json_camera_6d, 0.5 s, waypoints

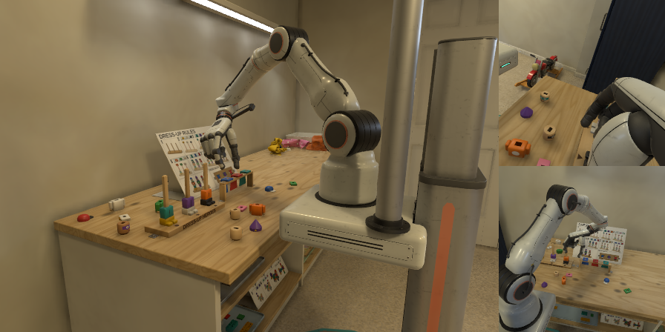R -77 -4 1186, 24 97 -7, -49 6 -87, 50, tips 21 14 177, 22 109 172, 9 62 105, -14 57 93, -30 56 85. Base. Camera 415, 0 -98 -21
{"arm": {"position": [-0.077, -0.004, 1.186], "rotation": [0.840, -0.238, -0.488, -0.488, 0.060, -0.871], "gripper": 0.050, "thumb": [0.021, 0.014, 0.177], "index": [0.022, 0.109, 0.172], "middle": [0.009, 0.062, 0.105], "ring": [-0.014, 0.057, 0.093], "little": [-0.030, 0.056, 0.085]}, "base": [0.000, 0.000, 0.000]}

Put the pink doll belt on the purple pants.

{"arm": {"position": [-0.047, 0.036, 1.195], "rotation": [0.852, -0.197, -0.484, -0.474, 0.102, -0.875], "gripper": 0.034, "thumb": [0.022, 0.026, 0.175], "index": [0.023, 0.101, 0.162], "middle": [0.009, 0.062, 0.103], "ring": [-0.014, 0.057, 0.091], "little": [-0.030, 0.056, 0.083]}, "base": [0.000, 0.000, -0.001]}
